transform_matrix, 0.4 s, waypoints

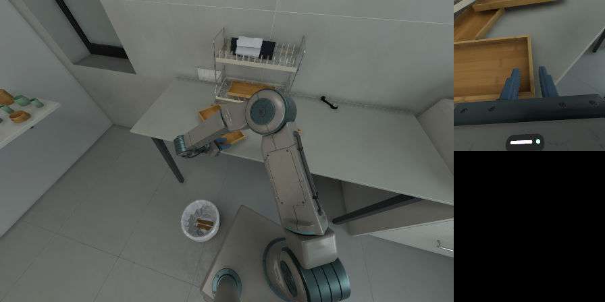R 383 408 838, 76 -39 -52, -50 -86 -8, 30. Base. Head 29 55. Camera -13 185 1413, 50 28 -82, 48 -88 0
matrix: 0.415 -0.499 0.761 0.383 -0.318 -0.863 -0.393 0.408 0.853 -0.079 -0.517 0.838; gripper: 0.030
base: 0.000 0.000 0.000
head: 0.504 0.956

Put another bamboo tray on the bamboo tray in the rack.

matrix: 0.416 -0.496 0.762 0.383 -0.317 -0.865 -0.390 0.406 0.852 -0.079 -0.517 0.820
head: 0.502 0.956
